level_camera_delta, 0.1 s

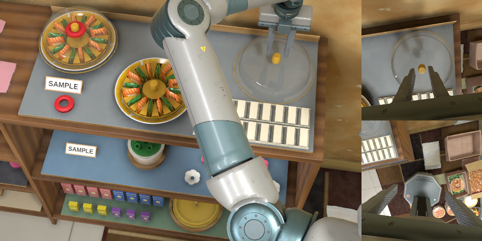R 427 1068 575, 0 100 0, 88 0 -47, 128. L 248 1289 983, 0 100 0, 99 0 -15, 35. Base. Camera 2213, -1 86 51, 100 1 0

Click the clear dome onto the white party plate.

R500500500 L500524500500500500500 B500500500
